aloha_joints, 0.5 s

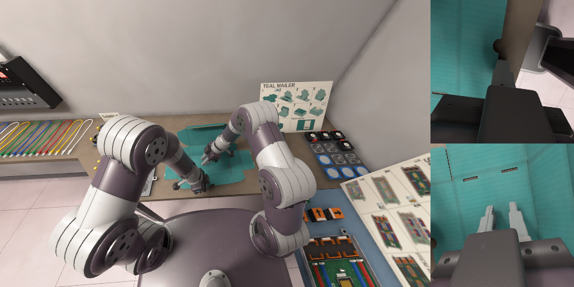R joints -13 28 32 94 63 37 -134, 424 19 870, -2 55 -84, 100 3 0, 25. L joints -27 1 46 119 70 15 -128, 274 18 867, 1 -27 -96, -100 -5 0, 0. Torso joints 674. Base. Head -5 52. Camera 14 -7 1543, 61 -5 -79, -9 -100 0
[-0.477, 0.020, 0.811, 2.081, 1.219, 0.258, -2.237, 0.00, -0.229, 0.487, 0.566, 1.636, 1.101, 0.644, -2.346, 0.26, 0.674, 0.000, 0.000, 0.000, -0.086, 0.907]

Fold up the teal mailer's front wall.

[-0.420, 0.159, 0.475, 2.198, 0.943, 0.308, -2.005, 0.00, -0.235, 0.507, 0.573, 1.625, 1.108, 0.637, -2.349, 0.27, 0.673, 0.000, 0.000, 0.000, -0.085, 0.906]
